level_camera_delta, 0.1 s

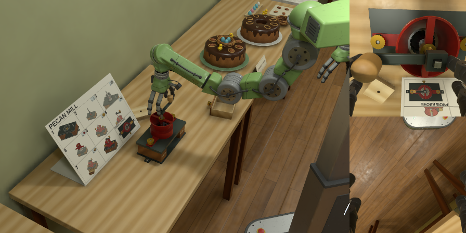R 743 996 1480, 0 100 0, -97 0 -23, 126, tips 18 -74 147, 18 74 147, -18 74 147, -18 -74 147. L -46 1060 1343, -1 100 -2, -48 -2 -88, 95, tips 19 53 146, 18 -58 146, -18 -70 147, -18 70 147. Base. Camera 2078, 1 64 77, 100 -1 0

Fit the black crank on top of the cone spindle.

R500500500 L500501500501500500501t500499500i500498500m500498500r500501500 B500500500
